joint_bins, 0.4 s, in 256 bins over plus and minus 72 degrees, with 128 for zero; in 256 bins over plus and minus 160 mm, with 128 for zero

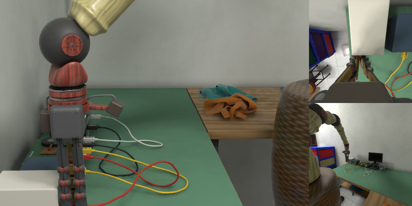R joints -71 43 24 65 1 48 24, 263 672 64, -1 -1 -100, 72 -69 0, 11. Torso joints 246. Base. Camera -335 1112 432, 65 -71 -26, -74 -68 0

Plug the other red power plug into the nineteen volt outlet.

128 127 128 129 128 128 128 0 128 128 128 128
